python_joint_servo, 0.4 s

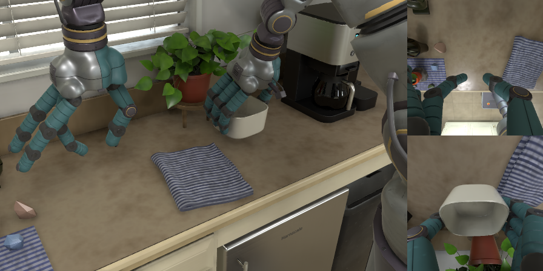R joints -14 46 -9 107 -65 16 -25, 768 -90 996, 36 2 -93, -3 100 1, 138, tips 0 -86 231, 37 77 235, 0 80 234, -37 79 235. L joints -6 32 -26 102 -7 38 79, 685 386 1089, 9 0 -100, 0 -100 0, 43, tips 0 37 232, 37 -164 206, 0 -35 235, -37 -164 206. Torso joints 224. Camera -123 629 1572, 72 -48 -50, -55 -84 1
right.servo_j([-0.251, 0.809, -0.155, 1.876, -1.126, 0.283, -0.436])
right.gripper.move(0.138)
right.move_thumb(0.000, -0.086, 0.231)
right.move_index(0.037, 0.077, 0.235)
right.move_middle(0.000, 0.080, 0.234)
right.move_ring(-0.037, 0.079, 0.235)
left.servo_j([-0.097, 0.562, -0.448, 1.773, -0.127, 0.664, 1.375])
left.gripper.move(0.043)
left.move_thumb(0.000, 0.037, 0.232)
left.move_index(0.037, -0.164, 0.206)
left.move_middle(0.000, -0.035, 0.235)
left.move_ring(-0.037, -0.164, 0.206)
torso.move(0.224)

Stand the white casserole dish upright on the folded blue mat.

right.servo_j([-0.476, 0.871, -0.210, 1.868, -1.073, 0.362, -0.162])
right.gripper.move(0.123)
right.move_thumb(0.000, -0.055, 0.231)
right.move_index(0.037, 0.059, 0.234)
right.move_middle(0.000, 0.058, 0.234)
right.move_ring(-0.037, 0.056, 0.234)
left.gripper.move(0.044)
left.move_thumb(0.000, 0.038, 0.232)
